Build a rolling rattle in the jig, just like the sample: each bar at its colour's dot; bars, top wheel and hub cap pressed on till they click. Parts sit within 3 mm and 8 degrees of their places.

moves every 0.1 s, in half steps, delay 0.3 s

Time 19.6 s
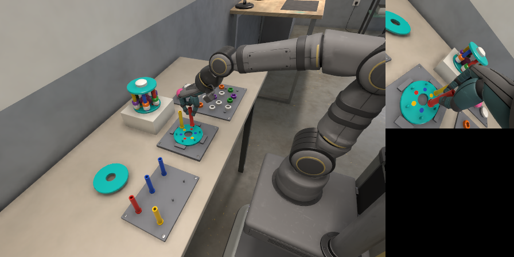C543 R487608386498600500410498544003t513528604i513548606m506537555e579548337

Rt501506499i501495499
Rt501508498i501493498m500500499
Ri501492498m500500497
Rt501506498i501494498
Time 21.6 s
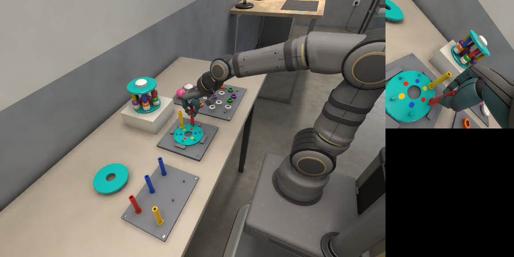C543 R487616392497600502410496544001t513528604i514547605m506537557e575547340

R500502500m499499503
R498498501t499504499i500498500
Rt499503499
hold
R501502502t500502499i500498499
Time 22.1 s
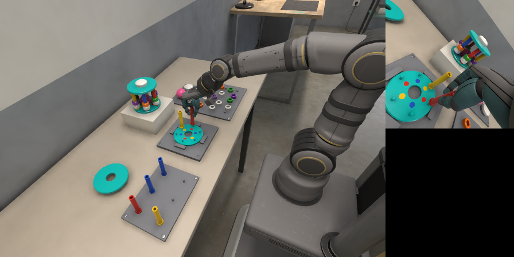C543 R487615392497600502410496544002t513527605i513547606m505537558e575547340

hold
Ri500499499
Rt500502500m500500502
R500500500
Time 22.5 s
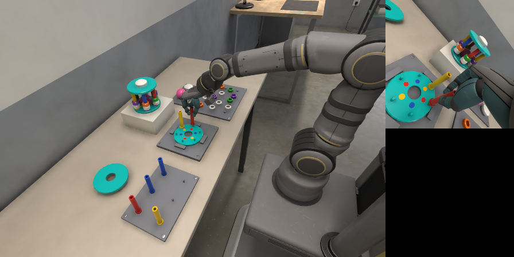C543 R487615392497600502410497544002t513528604i513547606m505536559e575547340

R502498499t500504499i501497499
R502500499i501496499m501500500
R501502502t500503499m500500499
R501506502i500498500
R499510503t500502500
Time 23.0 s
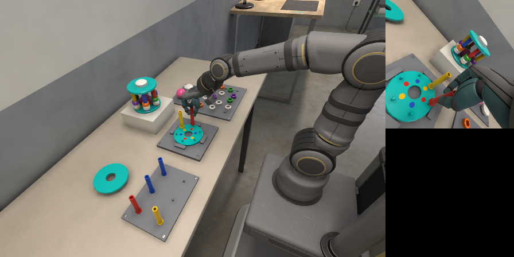C543 R487615392497600502410497544002t513528605i513548605m505536560e576547340

R498510501
R498508501t500501500m500500501
hold
Ri500499499
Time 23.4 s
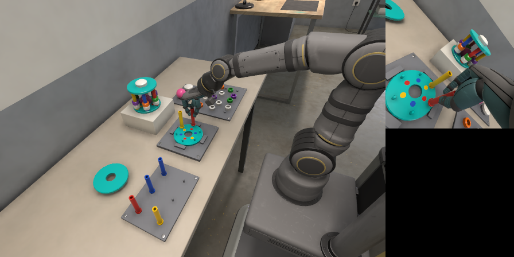C543 R488616392497600502410497544001t513528604i514547606m505536559e576547340

hold
Rm500500501
Ri500499500
hold
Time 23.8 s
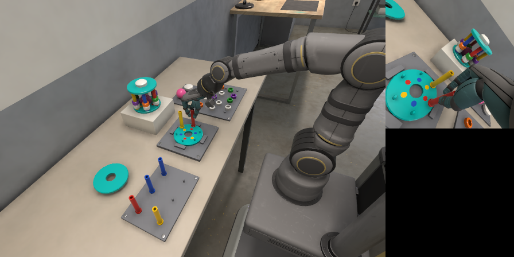C543 R488617392497600502410497544002t513528605i514547606m505536560e575547340

R501502502
R501504502
R501506502t500501500i500499500
Rt500499500i500501500
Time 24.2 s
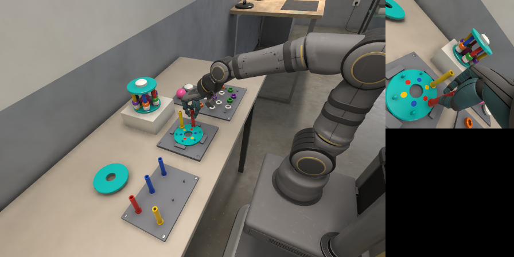C543 R488617392497600502410497544002t513528605i513548606m505536561e575547340

hold
Rt500498500i500502500
Rt500497500i500503500
Rt500497500i499504500
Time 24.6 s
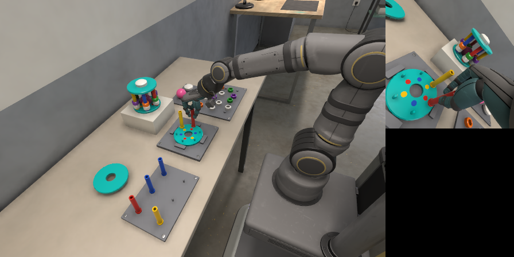C543 R488617392497600502410497544002t513527605i513548606m505536560e575547340

Rt500495500i499508500m500500501
Rt500497500i499506500m500500502
Rm500500503
hold
Rm500500503
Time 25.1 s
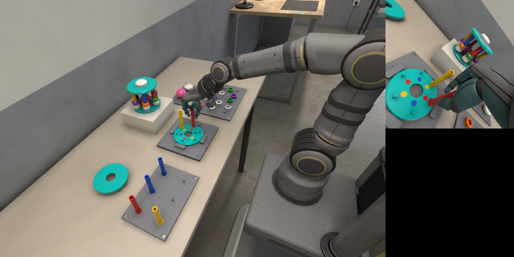C543 R488617392497600502410497544008t513524605i513552606m505536560e575547340

Rm500501503
R498504501499500498500
hold
R498492501
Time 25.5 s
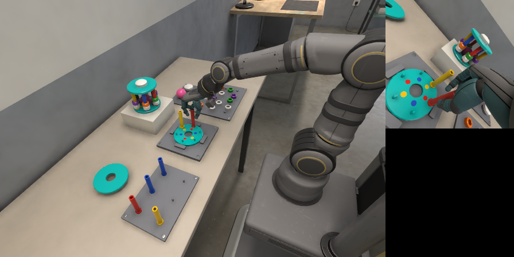C543 R488617392497600502410496544012t513522605i513556606m505536561e575547340

R500466500m500500502
R495442489t500499500i500502500
R485428472m500500499
R473438444
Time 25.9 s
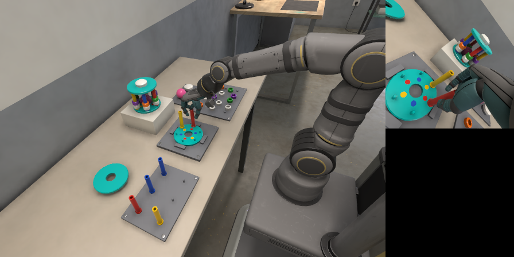C543 R488617392498600502410497544012t513522605i513557606m505537563e575547340

R459464415499500498500
R450488393
R443500383497500499500
R443504379497500499500
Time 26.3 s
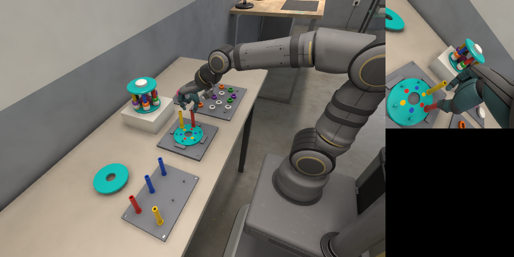C543 R486607388498600502410497544014t513521605i513558606m505537563e578548338

R443504379
R443504379497500499500
R444506381
R452516399497500499500
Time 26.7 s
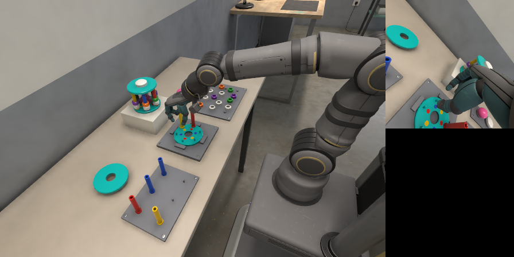C543 R477605369499600501410498544014t513521605i513558606m505537563e576548336

R466530430
R480534461
hold
R498510495
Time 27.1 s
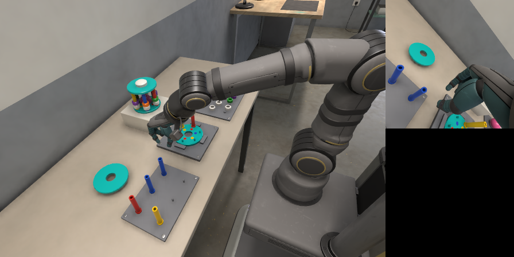C543 R468607348500600500410500544014t513521605i513558606m505537563e570547337

hold
hold
hold
hold
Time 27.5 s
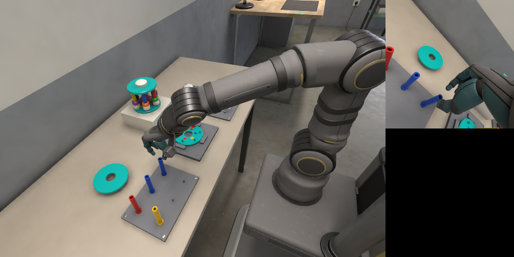C543 R465611343500600500410500544014t513521605i513558606m505537563e567547338

hold
R500500504
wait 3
R499522503
R499542503t500502500i500498500
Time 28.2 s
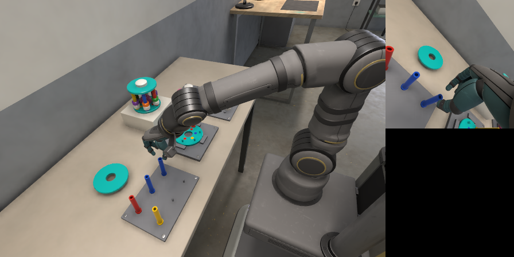C543 R465611343500600500410500544014t513521605i513558606m505537563e567547338

R499552503i500497500
R501546502t500504500i500496500
R501530502t500506500i500493500
R500516500t500506500i500493500
Rt500502499i500496499
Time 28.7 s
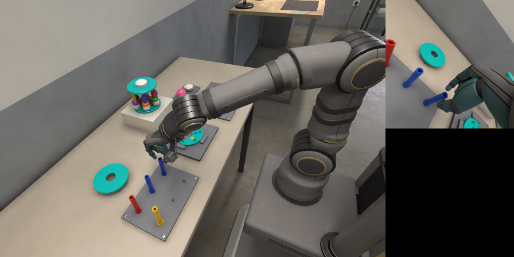C543 R465617343500600500410500544012t513522605i513557606m505537563e565547339

Rt500507498i501492498m500500498
Rt500503499i500498499m500499500
Ri500496499
Rt501507498i501493498m500500498
